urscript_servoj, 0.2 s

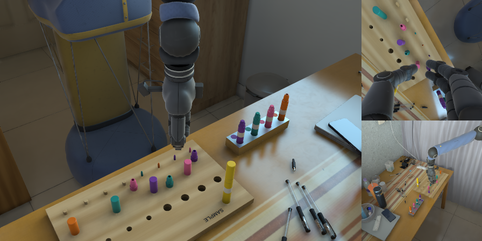R joints 113 24 -119 87 -72 25 5, 856 -136 135, -5 3 -100, -83 56 6, 18, tips 0 -21 176, 15 19 178, -15 20 178. Torso joints 552. Base. Camera 1369 -461 686, -65 42 -64, 54 84 0
servoj([1.9768, 0.4215, -2.0798, 1.5133, -1.2579, 0.4369, 0.0835])
rq_move(224)
set_thumb([0.000, -0.021, 0.176])
set_index([0.015, 0.019, 0.178])
set_middle([-0.015, 0.020, 0.178])
set_torso([0.552])
set_base([0.000, 0.000, 0.0000])

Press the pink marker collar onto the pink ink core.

servoj([1.9703, 0.4961, -2.0936, 1.5313, -1.2619, 0.4126, 0.1118])
rq_move(225)
set_base([0.000, 0.000, 0.0003])
